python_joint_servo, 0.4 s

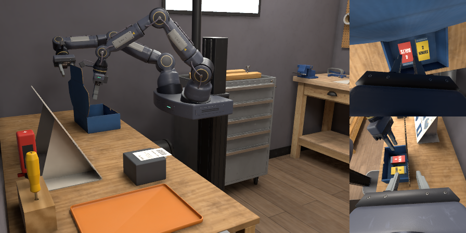R joints 19 58 21 34 10 94 -97, 641 -218 252, -3 75 -67, 100 2 -1, 46. L joints -38 51 -21 80 -3 46 9, 566 -6 162, 21 -9 -97, -26 -96 3, 30. Torso joints 584. Base. Camera 1006 1571 494, -48 -84 -26, -87 49 1
right.servo_j([0.327, 1.018, 0.374, 0.599, 0.169, 1.640, -1.692])
right.gripper.move(0.046)
left.servo_j([-0.656, 0.888, -0.373, 1.390, -0.049, 0.801, 0.159])
left.gripper.move(0.030)
torso.move(0.584)
base.move(0.000, 0.000, 0.000)

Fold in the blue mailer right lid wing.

right.servo_j([0.327, 1.017, 0.373, 0.600, 0.169, 1.635, -1.690])
left.servo_j([-0.368, 0.683, -0.013, 1.322, -0.022, 0.868, -0.714])
left.gripper.move(0.000)
